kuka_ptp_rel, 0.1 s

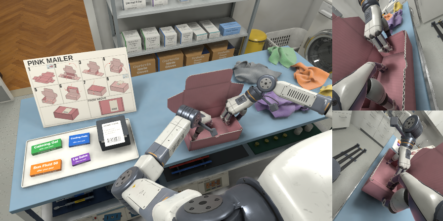R joints 39 42 -52 85 88 -63 -62, 524 -176 46, 4 3 -100, 11 99 3, 16, tips 15 32 123, 23 63 124, 6 65 124, -10 43 57, -21 39 56. L joints 40 17 -61 82 46 -53 -8, 535 -38 14, 3 -1 -100, -51 86 -3, 96, tips 13 10 123, 24 -106 124, 5 -106 124, -10 -40 66, -21 -39 59. Torso joints 822. Base. Camera -1 325 833, 64 -23 -74, -33 -94 1

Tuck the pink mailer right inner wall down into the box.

R: PTP_REL {A1 0.55, A2 -0.22, A3 -0.85, A4 0.35, A5 -1.83, A6 -0.24, A7 1.71}
R: GRIP(0.6)
R: SET_thumb({thumb_x -0.1, thumb_y 1.8, thumb_z -0.4})
L: GRIP(95.6)
